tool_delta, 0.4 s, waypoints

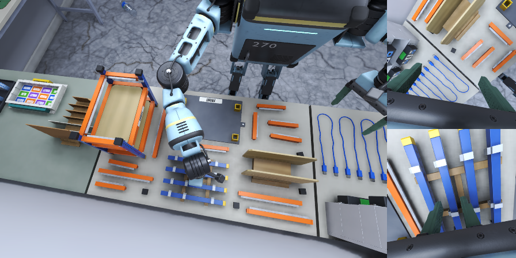R -16 755 78, 1 100 0, -16 0 -99, 34. L 454 509 220, -4 97 -24, -34 21 92, 110. Base. Camera 834, -4 94 34, 100 5 0

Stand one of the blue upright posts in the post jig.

R500498549499499500500 L500500500
